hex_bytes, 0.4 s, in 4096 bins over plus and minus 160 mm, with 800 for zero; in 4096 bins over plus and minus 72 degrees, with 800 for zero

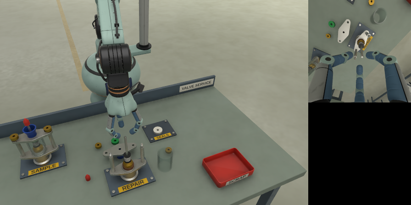R -98 526 540, 0 100 0, 38 0 -93, 37, tips 0 -27 146, 23 13 146, -23 13 146. Base. Camera 1566, 0 61 79, 100 0 0

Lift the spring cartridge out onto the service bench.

7FC839B9F800800800BD08008197FC8087FD7FA7F680B7FA800800800
